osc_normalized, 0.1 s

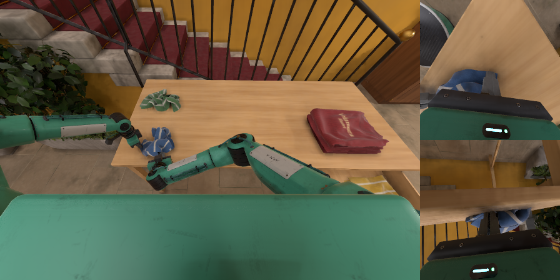R 471 265 835, 82 21 -54, -27 96 -3, 3. L 528 406 834, 0 -1 -100, 84 54 -1, 0. Base. Head 0 57. Camera 124 3 1531, 54 0 -84, 0 -100 0

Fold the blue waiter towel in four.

[0.002, 0.002, 0.000, 0.000, 0.000, 0.000, 0.95, 0.000, 0.000, 0.000, 0.000, 0.000, 0.000, 0.98, 0.000, 0.000, 0.000, 0.000, 0.000]
